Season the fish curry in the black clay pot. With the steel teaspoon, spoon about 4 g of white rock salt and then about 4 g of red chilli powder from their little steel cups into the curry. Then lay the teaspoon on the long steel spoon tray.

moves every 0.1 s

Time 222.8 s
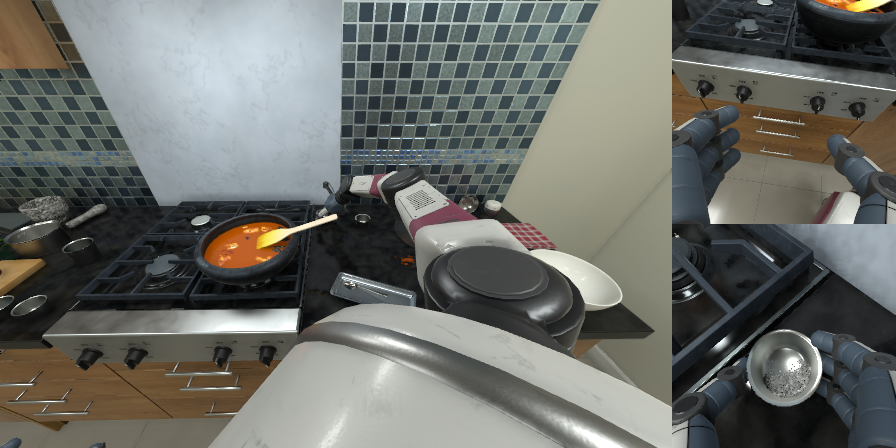C535 R486632460450577541563500577055t500463645i523534647m500536647r477530646e540559366 L404609268491553584599500511083t500551645i523450647m500450647r477450647e392568142

hold
hold
hold
hold
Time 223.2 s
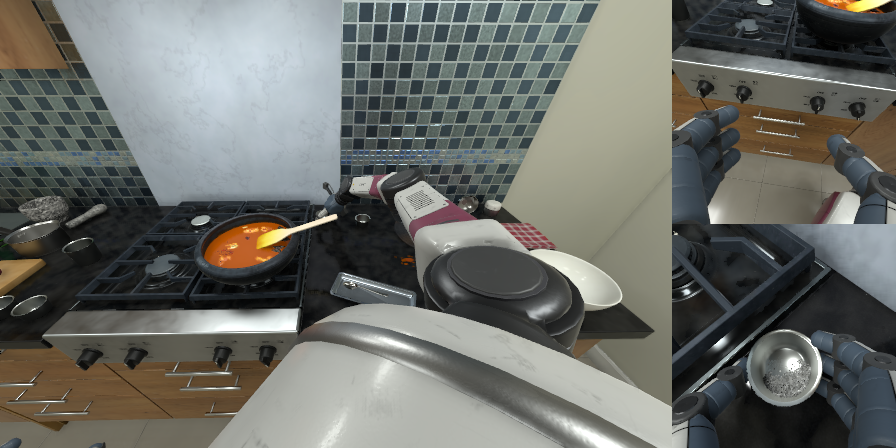C535 R486633460451577541563500577055t500463645i523534647m500536647r477530646e540559366 L404609268491553584599500511083t500551645i523450647m500450647r477450647e392568142

hold
Rt500507499m500494499r500499500
Rt500503500i500499500m500498500
Rt500499500i500501500m500501500r500501500
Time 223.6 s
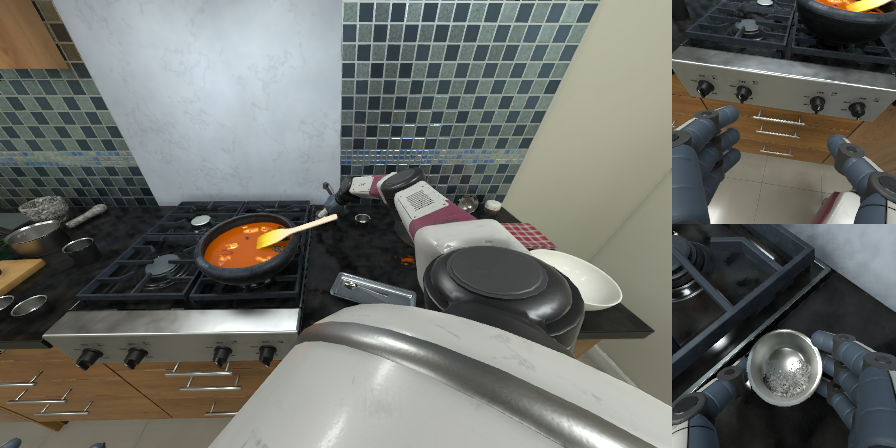C535 R486633460451577541563500577056t500463645i523534647m500537647r477530646e540559366 L404609268491553584599500511083t500551645i523450647m500450647r477450647e392568142

Rt500498500i500502500m500502500r500502500
Rt500497500i500503500m500503500r500504500
Rt500496500i500504500m500504500r500505500
Rt500489500i500512500m500510500r500514501
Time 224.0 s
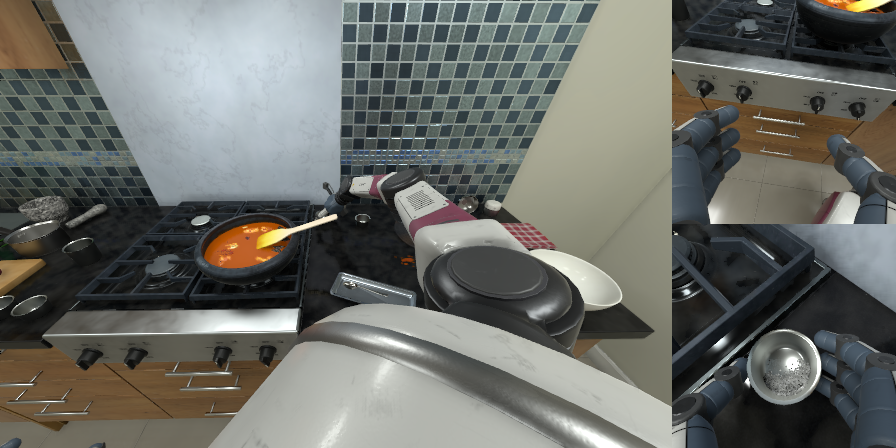C535 R486633460451577541563500577063t500459645i523538647m500541647r477534646e540559366 L404609268491553584599500511083t500551645i523450647m500450647r477450647e392568142

Rr500514501
hold
Ri500504500r500505500
hold
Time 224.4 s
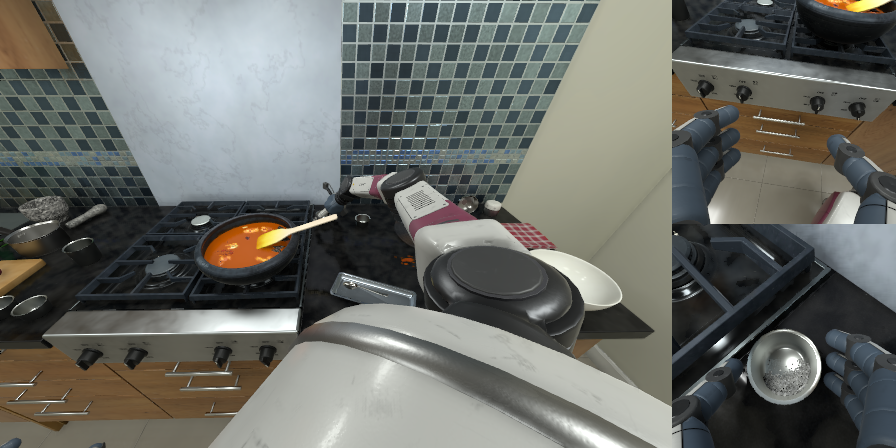C535 R486633460451577541563500577079t500451645i523547647m500548647r477547647e540559366 L404609268491553584599500511083t500551645i523450647m500450647r477450647e392568142

hold
Rr500501500
hold
hold
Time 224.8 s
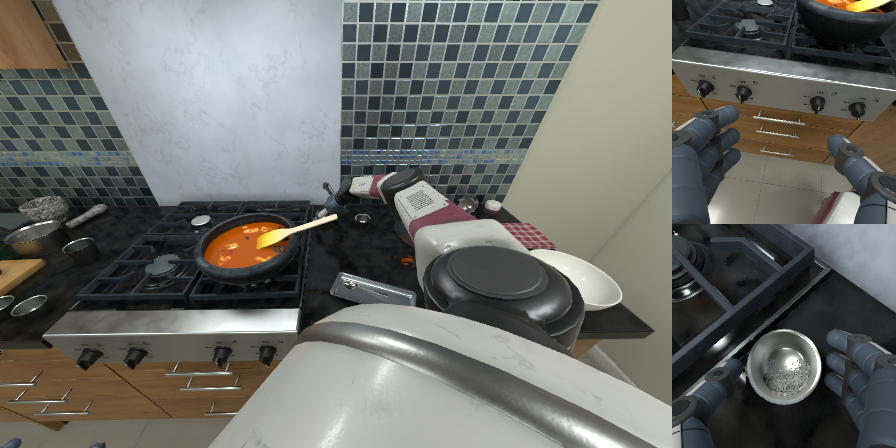C535 R486633460451577541563500577080t500451645i523548647m500548647r477547647e540559366 L404609268491553584599500511083t500551645i523450647m500450647r477450647e392568142

hold
hold
R500497500
R500492500
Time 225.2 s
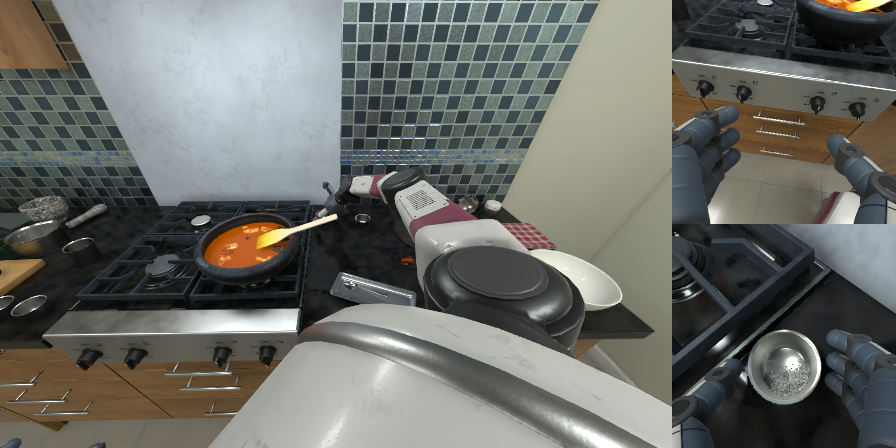C535 R486632460451577541564500577080t500451645i523548647m500548647r477547647e541559366 L404609268491553584599500511083t500551645i523450647m500450647r477450647e392568142

R500484501
R500477500
R502471498
R504467496
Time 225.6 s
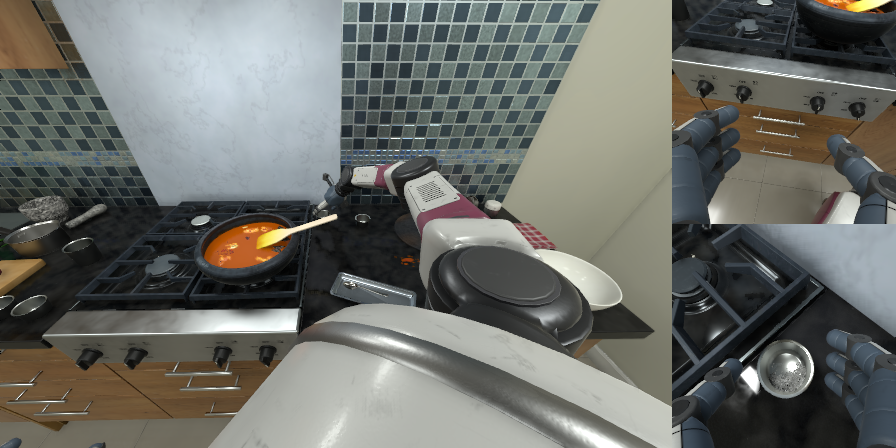C535 R487621459451577541564500577080t500451645i523548647m500548647r477547647e545553367 L404609268491553584599500511083t500551645i523450647m500450647r477450647e392568142

R508463493
R511461489
R513461485
R515461483
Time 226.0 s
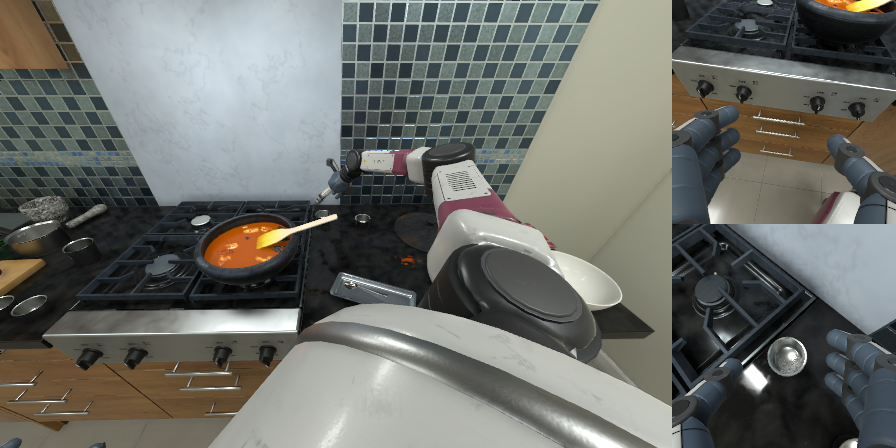C535 R491605454451577541564499577080t500451645i523548647m500548647r477547647e558544364 L404609268491553584599500511083t500551645i523450647m500450647r477450647e392568142

R514463484
R513468486
R509477490
R506485495
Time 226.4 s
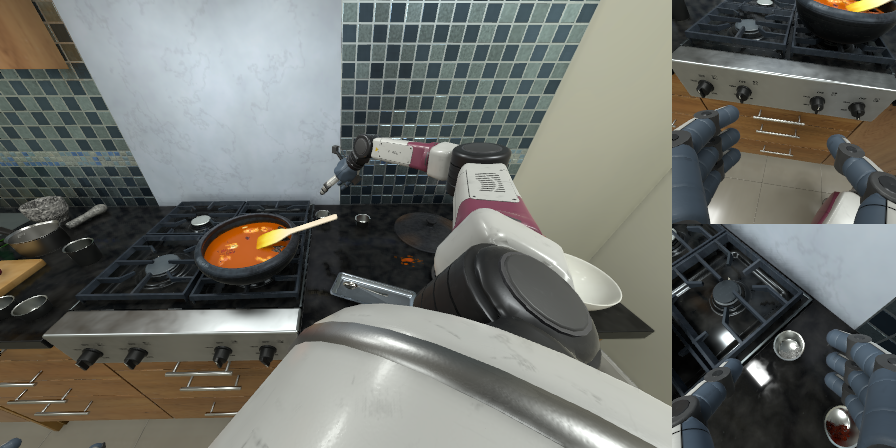C535 R496593449451577541564499577080t500451645i523548647m500548647r477547647e569543360 L404609268491553584599500511083t500551645i523450647m500450647r477450647e392568142

R502493498
R500498499
hold
hold
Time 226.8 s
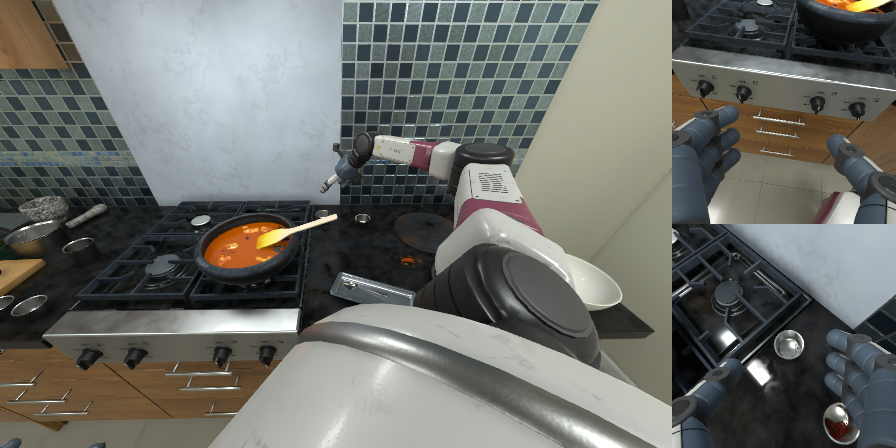C535 R497592449451577541564500577080t500451645i523548647m500548647r477547647e571543359 L404609268491553584599500511083t500551645i523450647m500450647r477450647e392568142

hold
hold
hold
hold
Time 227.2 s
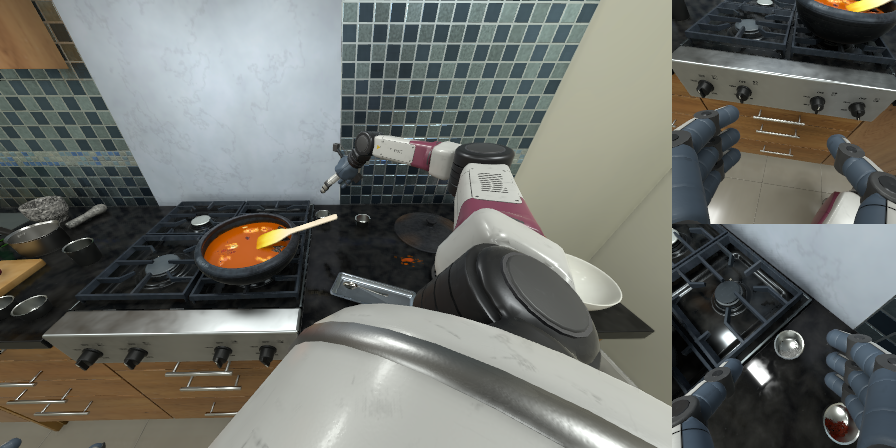C535 R497592449451577541563500577080t500451645i523548647m500548647r477547647e570543359 L404609268491553584599500511083t500551645i523450647m500450647r477450647e392568142

hold
hold
hold
hold
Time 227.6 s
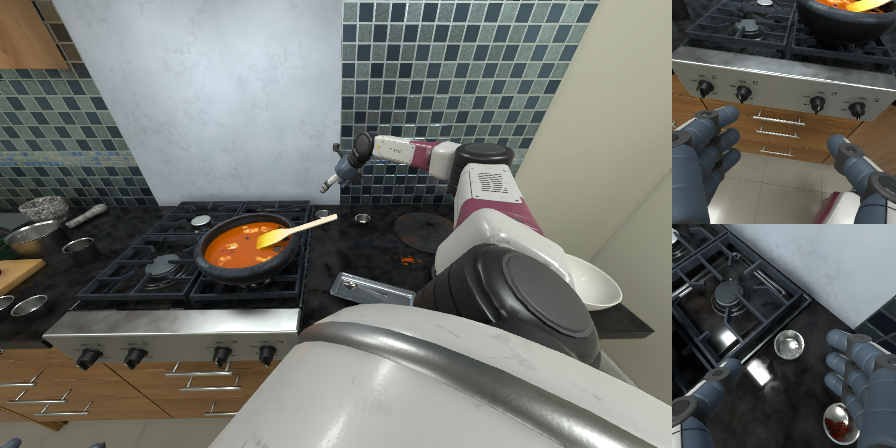C535 R497592449451577541563500577080t500451645i523548647m500548647r477547647e570543359 L404609268491553584599500511083t500551645i523450647m500450647r477450647e392568142

hold
hold
hold
hold
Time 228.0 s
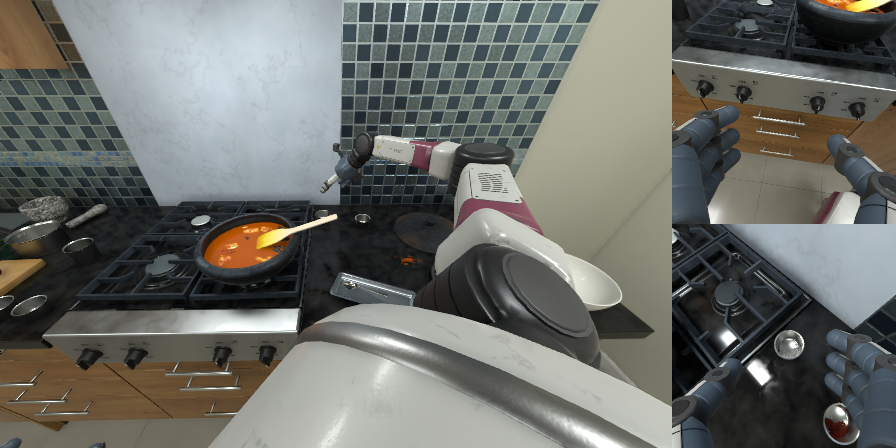C535 R497592449451577541563500577080t500451645i523548647m500548647r477547647e570543359 L404609268491553584599500511083t500551645i523450647m500450647r477450647e392568142

hold
hold
hold
hold
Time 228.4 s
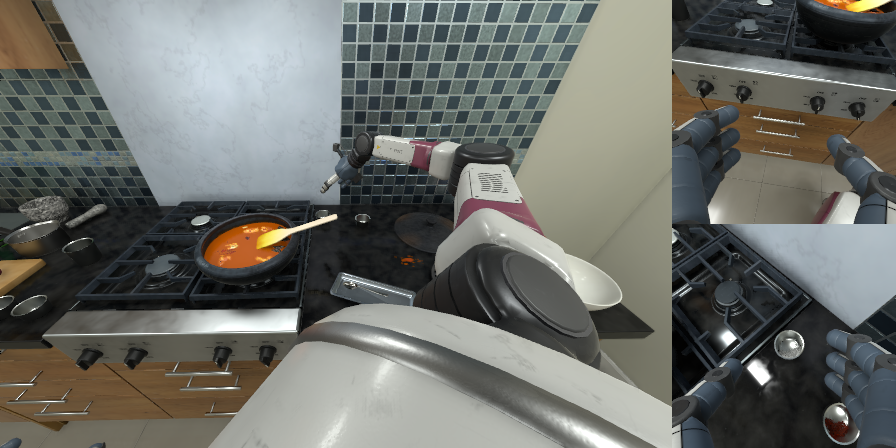C535 R497592449451577541563500577080t500451645i523548647m500548647r477547647e570543359 L404609268491553584599500511083t500551645i523450647m500450647r477450647e392568142

done
